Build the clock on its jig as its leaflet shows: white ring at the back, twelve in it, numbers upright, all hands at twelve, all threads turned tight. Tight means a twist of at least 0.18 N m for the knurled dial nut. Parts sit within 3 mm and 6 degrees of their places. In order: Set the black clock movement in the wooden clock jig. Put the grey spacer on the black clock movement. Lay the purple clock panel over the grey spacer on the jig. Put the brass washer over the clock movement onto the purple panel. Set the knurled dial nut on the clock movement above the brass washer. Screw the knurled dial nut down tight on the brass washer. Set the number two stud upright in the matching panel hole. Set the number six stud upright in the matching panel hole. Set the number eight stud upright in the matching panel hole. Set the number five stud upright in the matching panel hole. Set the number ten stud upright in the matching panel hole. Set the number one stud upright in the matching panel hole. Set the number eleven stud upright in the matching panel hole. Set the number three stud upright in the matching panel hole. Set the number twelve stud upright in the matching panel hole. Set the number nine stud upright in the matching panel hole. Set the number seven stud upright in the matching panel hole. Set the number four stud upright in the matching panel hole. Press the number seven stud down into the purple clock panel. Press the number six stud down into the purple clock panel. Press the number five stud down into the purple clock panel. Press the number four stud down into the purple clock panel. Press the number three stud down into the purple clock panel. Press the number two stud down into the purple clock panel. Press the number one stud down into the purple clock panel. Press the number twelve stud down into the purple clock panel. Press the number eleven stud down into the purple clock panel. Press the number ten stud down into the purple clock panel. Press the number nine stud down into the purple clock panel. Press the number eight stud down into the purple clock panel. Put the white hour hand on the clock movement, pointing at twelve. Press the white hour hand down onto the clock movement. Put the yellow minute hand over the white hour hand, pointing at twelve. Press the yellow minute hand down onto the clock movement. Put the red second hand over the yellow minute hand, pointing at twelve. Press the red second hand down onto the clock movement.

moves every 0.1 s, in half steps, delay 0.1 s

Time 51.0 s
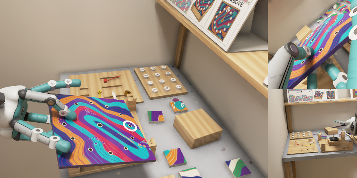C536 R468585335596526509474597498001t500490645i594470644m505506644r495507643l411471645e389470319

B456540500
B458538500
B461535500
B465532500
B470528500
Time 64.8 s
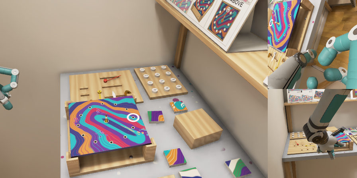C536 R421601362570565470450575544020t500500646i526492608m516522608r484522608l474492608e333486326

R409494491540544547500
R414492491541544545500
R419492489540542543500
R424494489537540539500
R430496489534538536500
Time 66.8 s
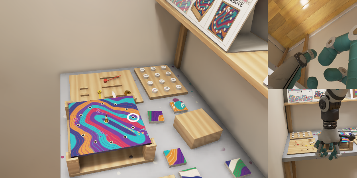C536 R393600366500600500476500597020t500500646i526492608m516522608r484522608l474492608e342465316

B544460500
B547456500
B550454500
B551453501
B552453501
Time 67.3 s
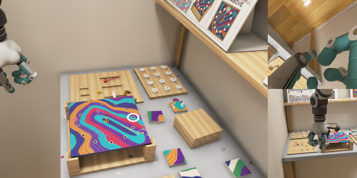C536 R422600381500600500476500597020t500500646i526492608m516522608r484522608l474492608e371465331

B552452500
B552452500
B551454500
B548456500
B545459501
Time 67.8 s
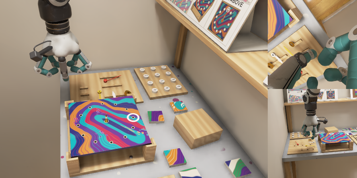C536 R456600399500600500475500597020t500500646i526492608m516522608r484522608l474492608e404465348

B541462501
B537467500
B532471500
B526476500
B520481500
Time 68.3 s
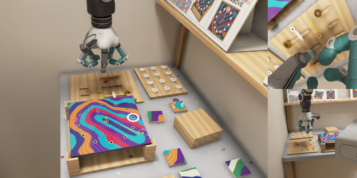C536 R482600412500600500475500597020t500500646i526492608m516522608r484522608l474492608e430465361

B514487500
B508493500
hold
hold
hold
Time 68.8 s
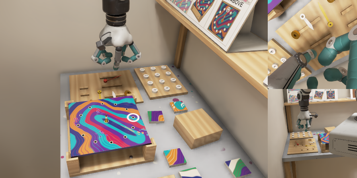C536 R490600416500600500475500597020t500500646i526492608m516522608r484522608l474492608e438465365

hold
hold
R511512494
R525528490
R543550483
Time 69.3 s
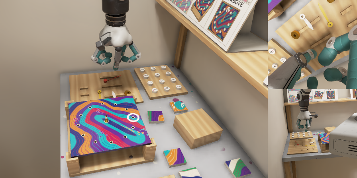C536 R490601416500600500475500597020t500500646i526492608m516522608r484522608l474492608e439466365

R556564480
R549556481
R533536487
R514516493
hold
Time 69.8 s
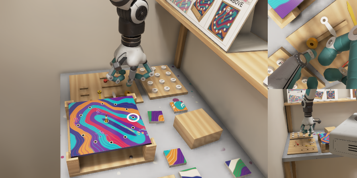C536 R502614412500600500475500597020t500500646i526492608m516522608r484522608l474492608e449477367

hold
R496506498
R497514496
R497520496
R499522497
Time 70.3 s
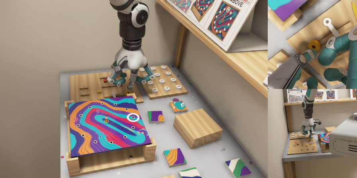C536 R502617412500600500475500597020t500500646i526492608m516522608r484522608l474492608e450478368

R498520499
R498514499
R498506499
Rt500499501
R501506503
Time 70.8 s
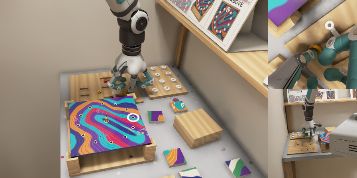C536 R502621411500600500475500597021t500501646i526492608m516522608r484522608l474492608e451481369

R506506507
R507508508t500497502
R509510504
R510508502
R511506501t500495503
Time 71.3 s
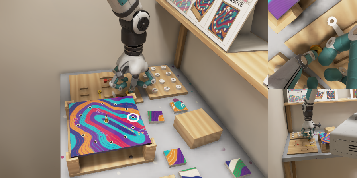C536 R504621413500600500475500597022t500503645i526492608m516522608r484522608l474492608e452482370

hold
R503504499
R499496497
R499486497
R499468497t500494503
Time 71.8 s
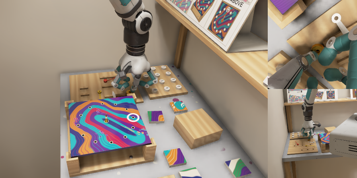C536 R505621413500600500475500597022t500503645i526492608m516522608r484522608l474492608e452483370

R498454499
R498458499t500501499
R498472499
R500484500t500502499
hold
